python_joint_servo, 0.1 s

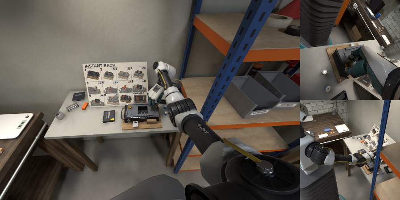R joints 53 17 44 45 -114 -110, 529 -303 940, 0 0 -100, -30 95 0, 15, tips 15 31 124, 24 61 126, 6 61 125, -10 40 65, -21 39 59. Torso joints 433. Base. Head -26 46. Camera 67 -39 1537, 63 -30 -72, -44 -90 0
arm.servo_j([0.926, 0.293, 0.774, 0.786, -1.988, -1.912])
arm.gripper.move(0.015)
arm.move_thumb(0.015, 0.031, 0.124)
arm.move_index(0.024, 0.061, 0.126)
arm.move_middle(0.006, 0.061, 0.125)
arm.move_ring(-0.010, 0.040, 0.065)
arm.move_little(-0.021, 0.039, 0.059)
torso.move(0.433)
base.move(0.000, 0.000, 0.000)
head.move(-0.450, 0.798)

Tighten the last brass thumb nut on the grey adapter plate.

arm.servo_j([0.780, 0.349, 1.031, 0.926, -1.911, -1.592])
arm.gripper.move(0.000)
arm.move_thumb(0.017, 0.046, 0.119)
arm.move_index(0.022, 0.053, 0.123)
arm.move_middle(0.006, 0.055, 0.123)
arm.move_ring(-0.010, 0.040, 0.063)
arm.move_little(-0.020, 0.039, 0.057)
